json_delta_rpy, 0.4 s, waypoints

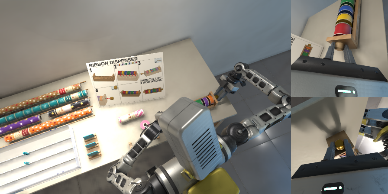R 282 -410 61, -11 60 -79, -94 19 28, 29. L 338 -115 60, 29 -80 -53, -76 14 -63, 28. Base. Camera 33 197 1145, 40 -21 -90, -53 -85 -4

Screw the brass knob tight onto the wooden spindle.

{"right": {"position": {"x": 3.5, "y": 1.5, "z": -1.1}, "rotation": {"roll": 8.2, "pitch": 34.8, "yaw": 2.5}, "grip": 0.18}, "left": {"position": {"x": -1.1, "y": -0.5, "z": -0.8}, "rotation": {"roll": -5.0, "pitch": -24.0, "yaw": 0.5}, "grip": 0.18}}
